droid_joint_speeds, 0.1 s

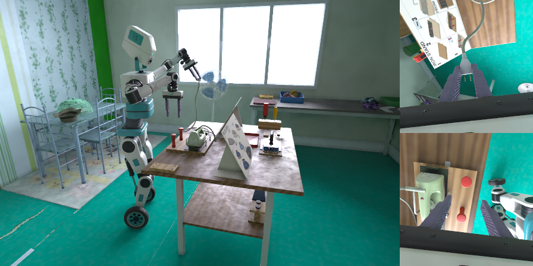R joints 86 79 -66 124 -79 107 154, 338 -348 248, 0 0 -100, -95 30 0, 70. L joints 120 51 -84 104 -90 95 -62, 521 244 428, 53 1 -85, -77 43 -48, 26. Torso joints 388. Base. Camera 479 -2008 679, 2 95 -32, 100 -2 0

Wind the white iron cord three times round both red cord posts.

[0.00, -0.01, 0.00, 0.00, 0.00, 0.00, 0.00, 0.46, -0.01, 0.01, 0.00, -0.04, -0.01, 0.00, -0.05, 0.87, 0.000, 0.000, 0.000, 0.00]
